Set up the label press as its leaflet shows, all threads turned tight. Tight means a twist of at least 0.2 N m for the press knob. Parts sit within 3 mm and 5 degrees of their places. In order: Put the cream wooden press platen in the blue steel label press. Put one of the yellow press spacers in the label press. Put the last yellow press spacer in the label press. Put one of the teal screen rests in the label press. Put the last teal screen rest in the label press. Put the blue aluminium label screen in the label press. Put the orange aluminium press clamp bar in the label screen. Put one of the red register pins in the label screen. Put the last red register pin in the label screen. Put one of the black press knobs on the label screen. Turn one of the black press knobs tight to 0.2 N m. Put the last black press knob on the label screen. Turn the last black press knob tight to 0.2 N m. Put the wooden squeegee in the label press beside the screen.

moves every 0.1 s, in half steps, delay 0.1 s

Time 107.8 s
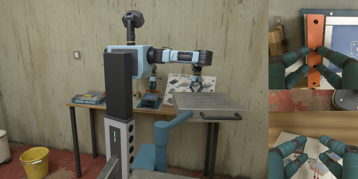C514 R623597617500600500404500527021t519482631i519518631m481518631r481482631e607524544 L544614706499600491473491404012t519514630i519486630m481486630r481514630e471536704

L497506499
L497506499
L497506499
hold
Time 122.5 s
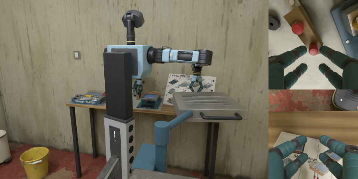C514 R622597617500600500404500527021t519482631i519518631m481518631r481482631e607524544 L505623712485598486569500428020t519518631i519482631m481482631r481518631e444536708

Lt500495500i500505500m500505500r500495500
Lt500499500i500501500m500505500r500495500
L497494499t500492497i500512496m500510496r500489496
L497472499t500478488i500533481m500530482r500470481e498482504
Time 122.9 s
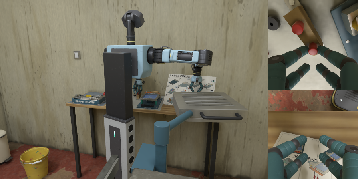C514 R622597617500600500404500527021t519482631i519518631m481518631r481482631e607524544 L505623712485598486569500428013t519514632i519485632m481487631r481512631e444536708

L499444498t500468478i500545464m500540466r500460465
L509412495500498500500t500471481i500542467m500533473r500467472
L523394491500494500500t500473484i500542469m500532475r500469475
L557402483500486500500t500473484i500542468r500468475
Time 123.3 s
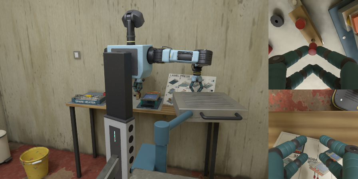C514 R622597617500600500404500527021t519482631i519518631m481518631r481482631e607524544 L505615712485598486570500428009t519511630i519486631m481495628r481504628e443532708

L589422473498480501500m500532474r500468474
L614442465498474501500
L624456462498472501500
L622476463500472500500
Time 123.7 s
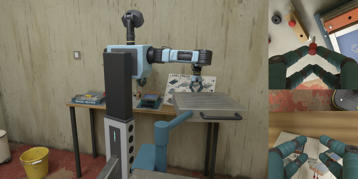C514 R622597617500600500404500527021t519482631i519518631m481518631r481482631e607524544 L517601708486598484576500435009t519511630i519486631m481495628r481504628e451528709

L608496466502474499500
L574524475
L539542487501490497500
L511538496
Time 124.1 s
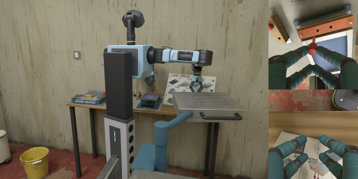C514 R623597617500600500404500527021t519482631i519518631m481518631r481482631e607524544 L536600703488598482585501447009t519511630i519486631m481495628r481504628e467529706

L499524498
hold
hold
hold
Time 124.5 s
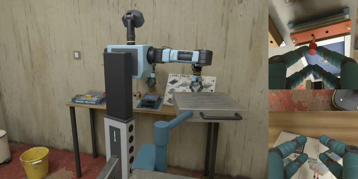C514 R622597617500600500404500527021t519482631i519518631m481518631r481482631e607524544 L538605702489598482586500449009t519511630i519486631m481495628r481504628e469532705

hold
L496504500501500506500
L497508502504500511500
L496510500
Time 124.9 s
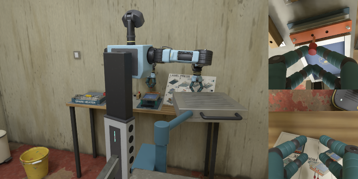C514 R623597617500600500404500527021t519482631i519518631m481518631r481482631e607524544 L538605702489598482586501449009t519511630i519486631m481495628r481504628e470532705

L497510499t500474485i500542467m500532475r500469475
L497508499
L497508499
L496508500
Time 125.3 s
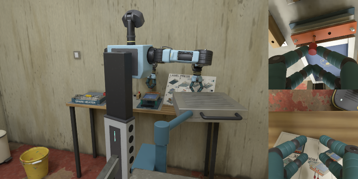C514 R623597617500600500404500527021t519482631i519518631m481518631r481482631e607524544 L538607702484597484586505449009t519511630i519486631m481495628r481504628e472533704

L497508499
L497504499500500500500
hold
hold
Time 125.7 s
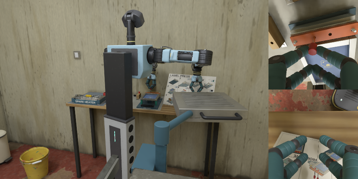C514 R622597617500600500404500527021t519482631i519518631m481518631r481482631e607524544 L538608702484597484586506449009t519511630i519486631m481495628r481504628e473533704

L496502500
L496506500
L496510500
L497510499
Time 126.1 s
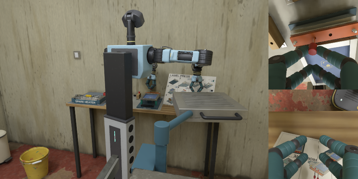C514 R622597617500600500404500527021t519482631i519518631m481518631r481482631e607524544 L537609702484597484586506449009t519511630i519486631m481495628r481504628e473534704

L497508499
hold
hold
hold
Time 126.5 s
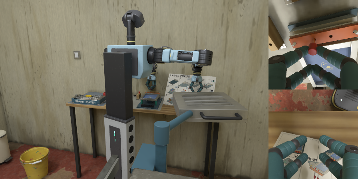C514 R622597617500600500404500527021t519482631i519518631m481518631r481482631e607524544 L538610703484597484586506449009t519511630i519486631m481495628r481504628e473534704

L497506499
L497514499
L497518499
L497516499
L497514499
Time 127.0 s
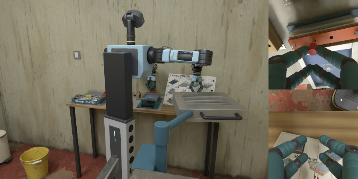C514 R622597617500600500404500527021t519482631i519518631m481518631r481482631e607524544 L538612702484597484586506449009t519511630i519486631m481495628r481504628e473535703

L497514499
hold
Lt500475486i500542466
hold
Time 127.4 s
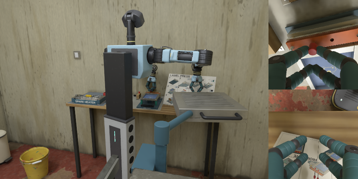C514 R622597617500600500404500527021t519482631i519518631m481518631r481482631e607524544 L538614702484597484586506449009t519511630i519486631m481495628r481504628e474536703

hold
L496506500
L496512500
L497516499
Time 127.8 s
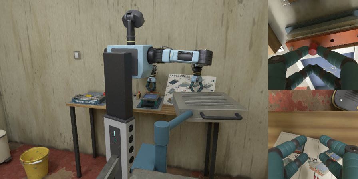C514 R622597617500600500404500527021t519482631i519518631m481518631r481482631e607524544 L538615702484597484586506449009t519511630i519487631m481495628r481504628e474537703

L497512499
L497508499
hold
hold
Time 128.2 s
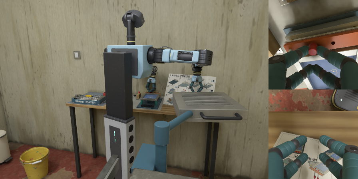C514 R622597617500600500404500527021t519482631i519518631m481518631r481482631e607524544 L538617702484597484586506449009t519511630i519487631m481495628r481504628e474538702

hold
Lt500480490i500535476m500525482r500475482
Lt500493497i500513494m500509495r500491495
Lt500501500i500499500m500499500r500501500
L497496499t500503500i500497500m500497500r500503500
L497478499t500505500i500495500m500495500r500505500
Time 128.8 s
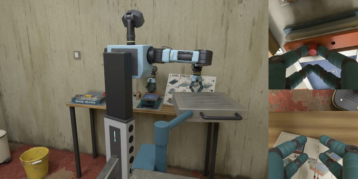C514 R622597617500600500404500527021t519482631i519518631m481518631r481482631e607524544 L538617702484597484586506449012t519513630i519485631m481493628r481506628e474538702

L494454501500502500500t500507500i500494499m500491501r500509501
L476432514500510500500t500505501i500496500m500491502r500510502e476460519
L452426528499522498500i500498500m500492502r500509502e457454525
L425442546498536497500m500495502r500506502
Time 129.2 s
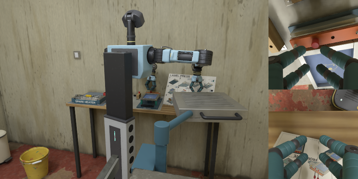C514 R623597617500600500404500527021t519482631i519518631m481518631r481482631e607524544 L536610704484597485584506446024t519520631i519480631m481485629r481515629e472535704

L406464560497546495500m500496501
L395482569495550496500m500498501r500502501
L390492570496552498500
L397506565496550498500
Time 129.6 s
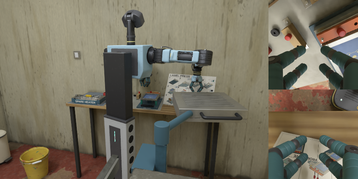C514 R622597617500600500404500527021t519482631i519518631m481518631r481482631e607524544 L521604714483598487568502427025t519520631i519479631m481481631r481519631e459529708

L410522556496544498500
L438538537497530499500
L466546520
L486538508
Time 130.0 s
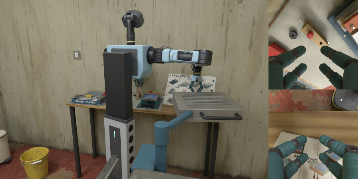C514 R622597617500600500404500527021t519482631i519518631m481518631r481482631e607524544 L508608722482598490550500413025t519520631i519479631m481480631r481519631e448529709

hold
hold
hold
hold
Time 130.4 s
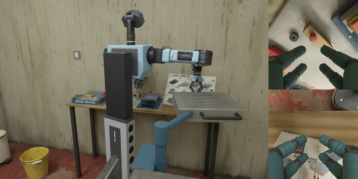C514 R622597617500600500404500527021t519482631i519518631m481518631r481482631e607524544 L507611723481598490548500413025t519520631i519479631m481480631r481519631e448531709

hold
L497514499t500502500i500498500m500498500r500503500
L497530499
L497542499i500499500r500502500
L497546499
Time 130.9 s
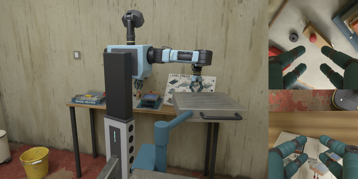C514 R622597617500600500404500527021t519482631i519518631m481518631r481482631e607524544 L507613723481598490549500413027t519522631i519478631m481479631r481521631e448532709

L497544499
L497540499
L497526499
hold
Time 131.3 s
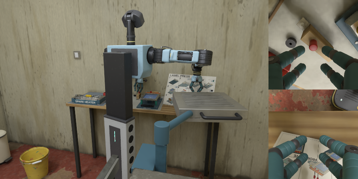C514 R622597617500600500404500527021t519482631i519518631m481518631r481482631e607524544 L507621723481598490549500413028t519522631i519478631m481478631r481522631e450535708

hold
hold
hold
Lt500495500i500504500m500505500r500495500
hold
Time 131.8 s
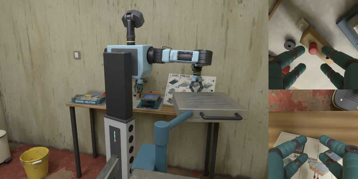C514 R622597617500600500404500527021t519482631i519518631m481518631r481482631e607524544 L507623723481598490549500413028t519522631i519478631m481478631r481522631e451536708

Lt500495500i500504500m500505500r500495500
Lt500495500i500504500m500505500r500495500
Lt500495500i500504500m500505500r500495500
Lt500495500i500504500m500505500r500495500
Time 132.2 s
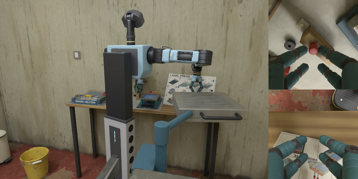C514 R622597617500600500404500527021t519482631i519518631m481518631r481482631e607524544 L507623723481598490549500413016t519515631i519483631m481485631r481516631e451536708

Lt500496500i500504500m500505500r500495500
L497494499t500492496i500512495m500511495r500489495
L497474499t500478488i500533481m500530481r500470481
L499446498t500470480i500544466m500539467r500461467
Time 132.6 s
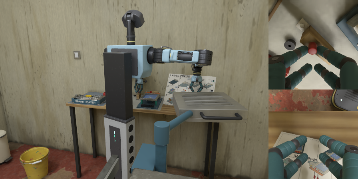C514 R622597617500600500404500527021t519482631i519518631m481518631r481482631e607524544 L507622723481598490549500413011t519512631i519485631m481493629r481507629e451536708

L508414493500498500500t500473483i500541470m500532474r500468474
L520396486500496500500i500541470m500532475r500468475
L549406469500490500500t500473484i500542469m500533474r500468474e521460504
L578428451500484500500t500473483i500543467m500533473r500467473
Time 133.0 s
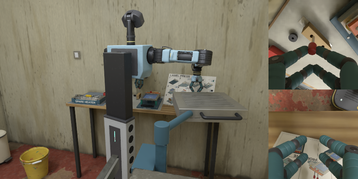C514 R622597617500600500404500527021t519482631i519518631m481518631r481482631e607524544 L509609722482598490550500413009t519510630i519485631m481495628r481505627e448531709

L600450437498480501500
L611462432498478501500
L614468430500478500500
L612472429499478498500
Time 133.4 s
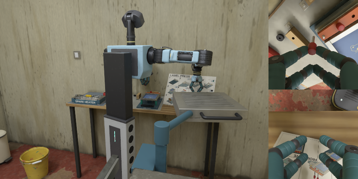C514 R623597617500600500404500527021t519482631i519518631m481518631r481482631e607524544 L525600713482598488559500419009t519510630i519486631m481495628r481505627e459528708

L605486433499478498500
L593506441499480498500
L562530459
L531546477
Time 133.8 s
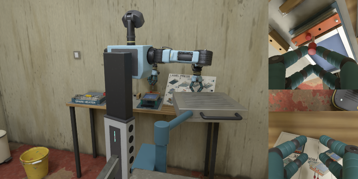C514 R622597617500600500404500527021t519482631i519518631m481518631r481482631e607524544 L543599702484598485568500427009t519510630i519486631m481495628r481505627e475529704

L509540492
hold
hold
hold
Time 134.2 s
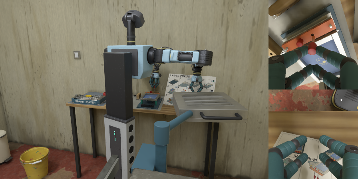C514 R622597617500600500404500527021t519482631i519518631m481518631r481482631e607524544 L546604700484598485569500428009t519510630i519486631m481495628r481505627e480532701

L496498498502500499500
hold
hold
hold
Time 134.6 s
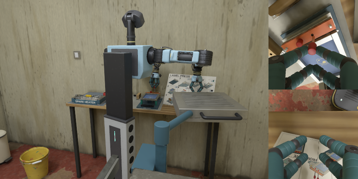C514 R623597617500600500404500527021t519482631i519518631m481518631r481482631e607524544 L546604700485598486569500428009t519510630i519486631m481495628r481505627e479532701

L496504500502500503500
L496508500504500507500t500474484r500467474
L497512499
L497510499
L496510500
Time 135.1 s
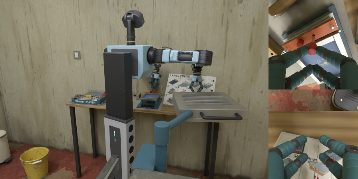C514 R623597617500600500404500527021t519482631i519518631m481518631r481482631e607524544 L545606700482597487569504428009t519510630i519486631m481495628r481505628e481532700

L496508500
L496508500
L497508499
hold
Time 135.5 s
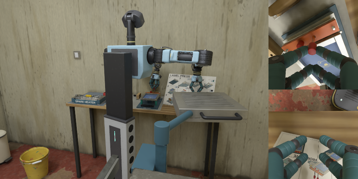C514 R622597617500600500404500527021t519482631i519518631m481518631r481482631e607524544 L545607701482597487569504428009t519510630i519486631m481495628r481505628e481533700

hold
hold
hold
L496502500
L497506499
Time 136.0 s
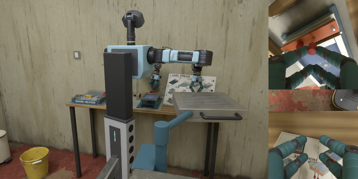C514 R622597617500600500404500527021t519482631i519518631m481518631r481482631e607524544 L545608700482597487569504428009t519510630i519486631m481495628r481505628e482534700

L497510499
L497510499
hold
L496504500
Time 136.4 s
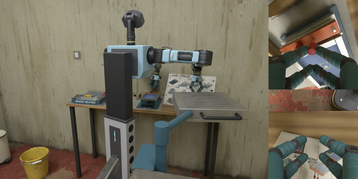C514 R623597617500600500404500527021t519482631i519518631m481518631r481482631e607524544 L546610700482597487569504428009t519510630i519486631m481495628r481505628e482534699

hold
hold
hold
L497506499
L497514499t500474485i500543466
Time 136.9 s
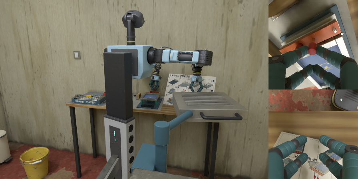C514 R622597617500600500404500527021t519482631i519518631m481518631r481482631e607524544 L545610701482597487569504428009t519510630i519486631m481495628r481505628e482535699

L496518498
L496516498
L497514499502500499500
L497512499
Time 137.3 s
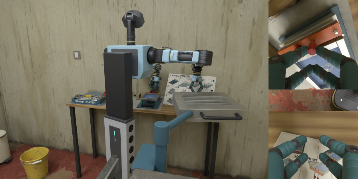C514 R623597617500600500404500527021t519482631i519518631m481518631r481482631e607524544 L545613700481597487569504428009t519510630i519486630m481495628r481505628e482536699

L497508499
L497504499
hold
Lt500475485m500532474r500468474
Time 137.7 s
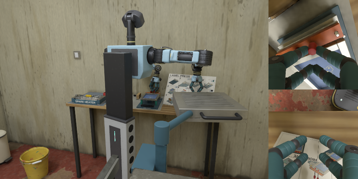C514 R622597617500600500404500527021t519482631i519518631m481518631r481482631e607524544 L545615700482598488569504428009t519510630i519486630m481495628r481505628e483537698

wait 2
L497506499
L497512499
L497516499
L497512499
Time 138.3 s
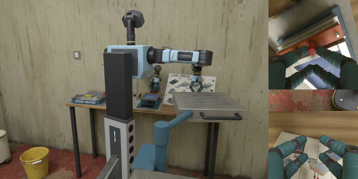C514 R622597617500600500404500527021t519482631i519518631m481518631r481482631e607524544 L545615700482598488569504428009t519511630i519486630m481495628r481505628e483537698

L496508500
hold
L496502500t500474485i500543465m500533473r500467473
hold
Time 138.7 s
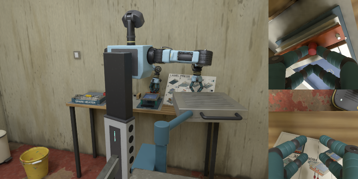C514 R622597617500600500404500527021t519482631i519518631m481518631r481482631e607524544 L545617700482598488569504428009t519511630i519486630m481495628r481505628e483538698

hold
Lt500486493i500526486m500519488r500481488
Lt501500500i500500501m500499500r500501500
Lt500502500i500498500m500498500r500502500
L497498499t500504500i500496500m500496500r500504500
L497476499t500506500i500494499m500492501r500508501
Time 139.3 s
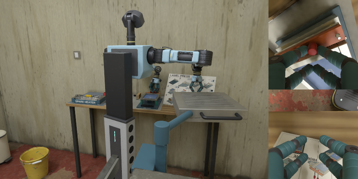C514 R622597617500600500404500527021t519482631i519518631m481518631r481482631e607524544 L545617700482598488569504428014t519513630i519484631m481493628r481507628e483538698

L492450502500502500500t500507501i500494500m500491502r500509502
L470436516500518500500t500504500i500498500m500491502r500509502
L445438533497538499500t500502501m500493502
L418464551497558499500r500504501
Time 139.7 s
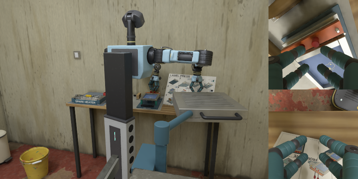C514 R623597617500600500404500527021t519482631i519518631m481518631r481482631e607524544 L543610702481598489566504425025t519520631i519479631m481484630r481516630e481535700

L400490563497572499500r500503501
L389508572497580499500
L386516574497582499500e411484527
L385518573498582501500
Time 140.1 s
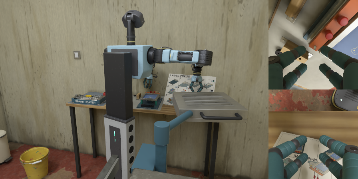C514 R622597617500600500404500527021t519482631i519518631m481518631r481482631e607524544 L528608713479598496531503405024t519520631i519480631m481481631r481519631e468531706

L387520572498584501500m500499500
L385518573498584501500
L387522572497582502500
L393532566497576502500
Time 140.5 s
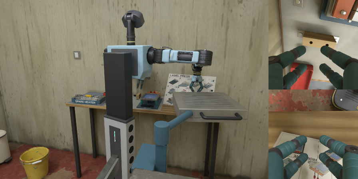C514 R622597617500600500404500527021t519482631i519518631m481518631r481482631e607524544 L509611725480598505483502401024t519520631i519480631m481480631r481520631e452528709

L408542557498568501500
L436552538498546501500
L466554520
L487542505
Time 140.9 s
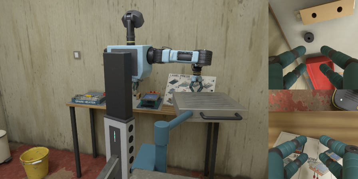C514 R622597617500600500404500527021t519482631i519518631m481518631r481482631e607524544 L495620734482598510450500414024t519520631i519480631m481480631r481520631e440530708

hold
hold
hold
hold
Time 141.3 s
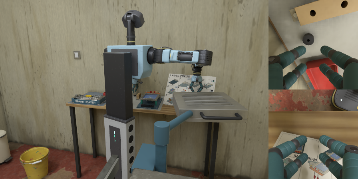C514 R622597617500600500404500527021t519482631i519518631m481518631r481482631e607524544 L495623734482598510449500414024t519520631i519480631m481480631r481520631e440531708

L499514510t500507499i500493500m500492500r500508500
L501528518
L502540520t500506500m500494500
L501544513
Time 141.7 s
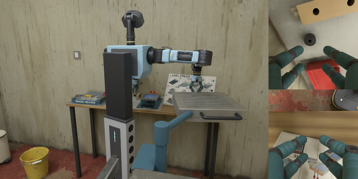C514 R622597617500600500404500527021t519482631i519518631m481518631r481482631e607524544 L495625736482598510449500414035t519526631i519474631m481474631r481526631e442532708

L500544507
L498540501502502499500
L497528499
hold
